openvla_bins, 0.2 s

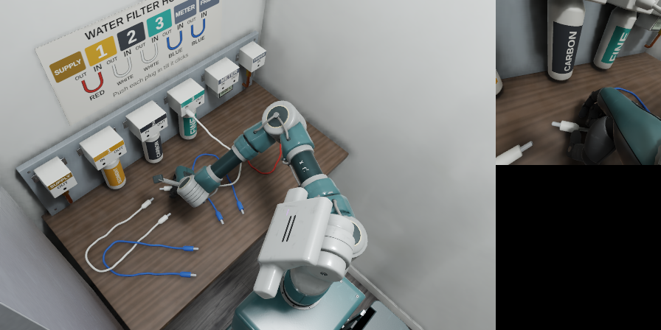R -252 74 1281, -47 46 75, 7 -83 56, 13, tips 17 27 107, 17 67 108, 6 43 74, -10 40 66, -22 39 60. Base. Camera 1916, 9 -55 -83

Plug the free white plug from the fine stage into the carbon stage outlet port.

126 128 126 130 118 112 35 128 128 128 128 128 128 128 128 128 128 128 128 128 128 128 128 128 128
